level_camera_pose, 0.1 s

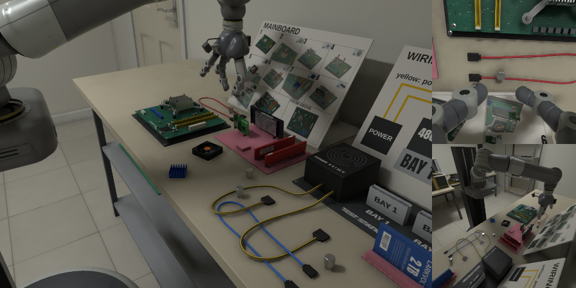R 39 342 1021, -3 100 5, -53 -6 85, 34, tips 0 -33 176, 30 124 157, 0 25 178, -30 123 158. Camera 434, -1 47 88, 100 2 0
R510586505497600505447494585034t500500500i500500500m500500500r500500500

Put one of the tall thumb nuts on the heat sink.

R510587505497600505447494585029t500505499i500499500m500495499r500500501
